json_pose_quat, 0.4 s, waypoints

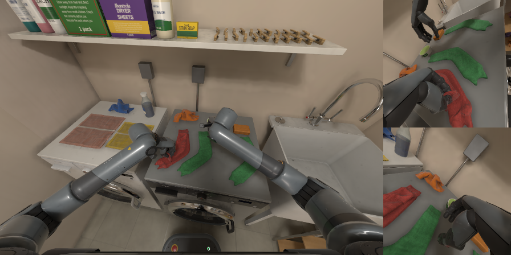R 599 -109 958, 0 1 -100, 100 2 0, 37, tips 16 20 123, 26 74 125, 6 74 125, -15 74 121. L 488 125 903, -9 10 -99, -63 76 14, 0, tips 17 -46 120, 25 -60 125, 6 -58 124, -13 -53 121. Base. Head 0 46. Camera 131 0 1477, 70 0 -72, 0 -100 0
{"right": {"position": [0.599, -0.109, 0.958], "rotation": [0.004, -0.699, -0.716, -0.004], "gripper": 0.037, "thumb": [0.016, 0.020, 0.123], "index": [0.026, 0.074, 0.125], "middle": [0.006, 0.074, 0.125], "ring": [-0.015, 0.074, 0.121]}, "left": {"position": [0.488, 0.125, 0.903], "rotation": [0.027, 0.337, -0.939, -0.063], "gripper": 0.000, "thumb": [0.017, -0.046, 0.120], "index": [0.025, -0.060, 0.125], "middle": [0.006, -0.058, 0.124], "ring": [-0.013, -0.053, 0.121]}, "base": [0.000, 0.000, 0.000], "head": [0.001, 0.799]}

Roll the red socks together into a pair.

{"right": {"position": [0.600, -0.109, 0.958], "rotation": [0.000, -0.697, -0.717, -0.008], "thumb": [0.016, 0.020, 0.124], "index": [0.026, 0.073, 0.124], "middle": [0.006, 0.073, 0.125]}, "left": {"position": [0.490, 0.121, 0.905], "rotation": [0.031, 0.338, -0.937, -0.083], "thumb": [0.021, -0.069, 0.108], "index": [0.023, -0.040, 0.116], "middle": [0.006, -0.049, 0.120]}}
